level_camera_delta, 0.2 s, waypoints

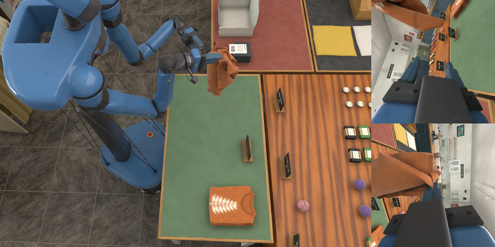R 89 1044 806, 94 21 28, 20 -98 7, 5. L 12 1363 1112, 58 18 -79, -24 97 4, 66. Base. Camera 1699, -4 90 43, 100 5 0

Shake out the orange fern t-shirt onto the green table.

R505499499501505500498 L501499491495497507503 B500500500
